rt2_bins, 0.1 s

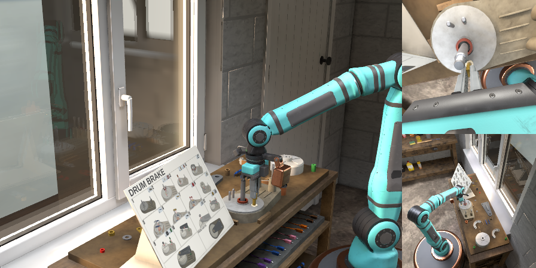R 401 335 815, -1 0 -100, 1 -100 0, 7. Base. Camera -382 1784 1564, 54 -78 -31, -82 -57 1

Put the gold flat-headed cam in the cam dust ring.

0 128 128 126 128 128 128 254 128 128 128
